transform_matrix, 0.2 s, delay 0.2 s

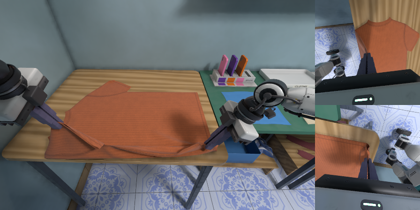R 461 -171 867, 1 37 -93, -100 -6 -3, 4. L 435 319 990, 24 0 -97, 97 1 24, 3. Base. Head 2 42. Camera 154 3 1332, 74 3 -67, 4 -100 0
right matrix: 0.064 -0.998 0.006 0.461 -0.926 -0.057 0.372 -0.171 -0.371 -0.029 -0.928 0.867; gripper: 0.004
left matrix: -0.008 0.970 0.243 0.435 1.000 0.008 0.001 0.319 -0.001 0.243 -0.970 0.990; gripper: 0.003
base: 0.000 0.000 0.000
head: 0.039 0.735

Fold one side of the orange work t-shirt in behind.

right matrix: 0.062 -0.998 0.003 0.429 -0.926 -0.056 0.373 -0.171 -0.372 -0.026 -0.928 0.868; gripper: 0.001
left gripper: 0.000
base: 0.030 0.000 0.000
